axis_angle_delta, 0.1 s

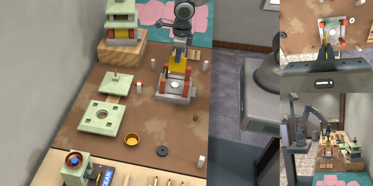R 449 31 227, 0 0 -100, 4 -100 0, 5. Base. Camera 383 860 873, 18 -67 -72, -96 -26 0

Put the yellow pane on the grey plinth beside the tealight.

position: -0.2 1.4 -3.7; rotation: -0.01 0.00 1.00 0.5; gripper: 0.0
base: 0.0 0.0 0.0
